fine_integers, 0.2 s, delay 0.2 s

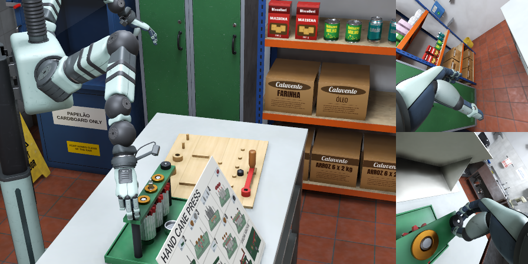R 162 -732 160, 1 0 -100, -26 -97 0, 21, tips 10 22 104, 21 56 105, 5 55 104, -8 34 50. L 490 276 246, 0 0 -100, -100 0 0, 81, tips 13 10 103, 18 -89 104, 3 -89 105, -11 -90 102. Base. Camera -88 -1901 1013, 31 83 -47, 93 -36 -3
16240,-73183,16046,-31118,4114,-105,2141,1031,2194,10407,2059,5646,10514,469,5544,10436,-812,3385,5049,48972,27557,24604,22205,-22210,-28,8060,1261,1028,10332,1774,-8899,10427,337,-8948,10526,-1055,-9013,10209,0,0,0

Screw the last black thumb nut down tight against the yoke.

16164,-73299,16139,-26182,17487,-62,875,1567,2674,10354,1926,5222,10444,496,5524,10414,-811,3485,4861,48963,27563,24620,22210,-22216,-30,8060,1261,1028,10332,1774,-8900,10427,337,-8949,10526,-1055,-9013,10209,4,6,1
